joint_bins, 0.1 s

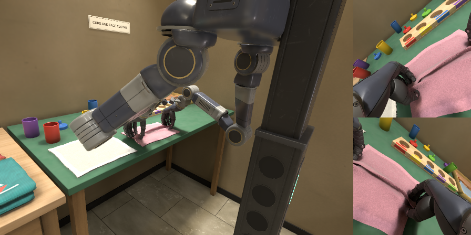R joints 13 3 -14 109 3 -75 2, 463 -186 19, 0 5 -100, 100 0 0, 25, tips 16 26 125, 21 67 126, 5 66 126, -13 61 122, -27 63 109. L joints 26 49 -93 97 14 -79 75, 473 15 18, 0 -4 -100, -100 0 0, 25, tips 16 -25 124, 21 -64 126, 4 -66 126, -12 -62 121, -28 -69 110. Torso joints 574. Base. Camera -192 569 417, 59 -74 -33, -77 -64 7

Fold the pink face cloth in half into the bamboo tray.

128 129 128 127 128 128 128 38 127 129 128 128 127 128 128 127 128 128 128 128 128 127 128 128 128 129 127 128 128 128 42 127 126 128 128 129 129 128 129 129 128 129 128 127 129 128 128 128 128 128
